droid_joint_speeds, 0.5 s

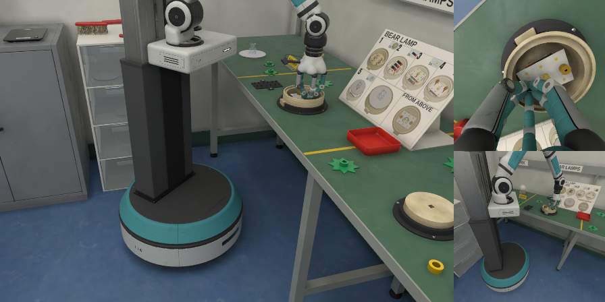R joints -14 28 111 0 40 -42, 541 118 855, 0 0 -100, 57 82 0, 9, tips 0 -13 147, 12 -4 147, 7 10 147, -7 10 147, -12 -4 147. Torso joints 631. Base. Camera 1034 -1137 1387, -48 71 -51, 82 57 2

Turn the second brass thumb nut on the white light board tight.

[0.00, 0.00, 0.00, 0.00, 0.00, -1.95, 0.96, 0.000, 0.000, 0.000, 0.000, 0.000, 0.000, 0.000, 0.000, 0.000, 0.000, 0.000, 0.000, 0.000, 0.000, 0.000, 0.000, 0.000, 0.000, 0.000]
